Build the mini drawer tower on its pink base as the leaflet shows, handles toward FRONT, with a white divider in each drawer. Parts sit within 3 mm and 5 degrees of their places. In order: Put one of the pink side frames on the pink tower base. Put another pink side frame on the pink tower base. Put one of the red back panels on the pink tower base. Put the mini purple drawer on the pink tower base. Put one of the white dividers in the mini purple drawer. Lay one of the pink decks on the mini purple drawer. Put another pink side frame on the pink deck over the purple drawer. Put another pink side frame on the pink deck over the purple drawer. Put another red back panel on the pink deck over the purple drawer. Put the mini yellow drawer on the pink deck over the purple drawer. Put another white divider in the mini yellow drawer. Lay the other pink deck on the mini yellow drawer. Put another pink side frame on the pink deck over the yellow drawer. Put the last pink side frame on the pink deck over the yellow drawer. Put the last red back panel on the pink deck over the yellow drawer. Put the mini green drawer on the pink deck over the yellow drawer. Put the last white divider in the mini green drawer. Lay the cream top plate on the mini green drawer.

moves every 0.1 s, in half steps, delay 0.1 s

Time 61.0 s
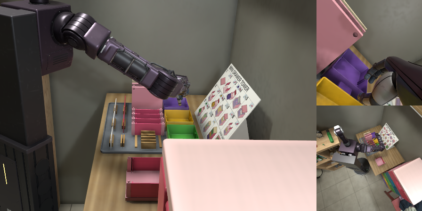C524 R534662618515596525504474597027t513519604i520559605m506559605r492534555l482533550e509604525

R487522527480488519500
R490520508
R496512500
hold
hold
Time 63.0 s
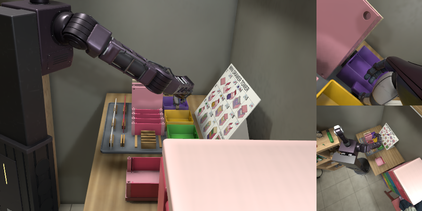C524 R532674623499599513496487599025t512521604i520559605m506559605r492534555l482533550e505608542

R497516497t501498500
Rt501499500
hold
hold
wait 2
Rt500504500i500496500m499495500
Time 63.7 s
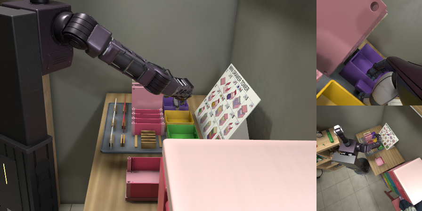C524 R532676623499599513496487599027t512520604i520559605m506559605r492534555l482533550e503609543

hold
Rt500502500i500496500
Rt500499500i500496500m500495500
Ri500496500m500496500
Rt500499500i500496500m500496500
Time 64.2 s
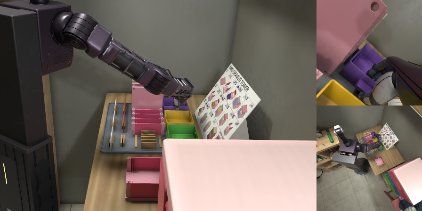C524 R532676623499599513496487599021t512520604i520554605m505553605r492534555l482533550e503609543

Ri500495500m500501500
Ri500495500m500501500
Rt501504499i500499499m500498499
Rt501509498i499497498m500495498r500500499l500500499
Rt501514497i499495498m500493498r500500497l500500498
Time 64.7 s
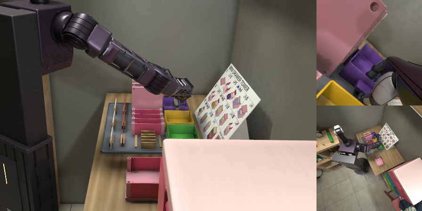C524 R532676623499599513496487599019t512520604i520551605m505552605r492534555l482533550e503609543

Ri499494498m500494498
R497490499t501513497l501500498
R498480501i499494498m500494497r500500498l501500498
R498456501r500500498
R498432501r500500498l500500498
